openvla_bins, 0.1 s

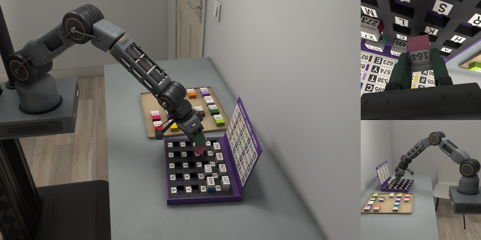R 58 66 1111, 45 75 49, -43 -30 85, 33. Base. Camera 804, 2 -81 -59

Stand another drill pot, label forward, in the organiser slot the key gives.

127 133 122 138 141 129 80 128 128 128
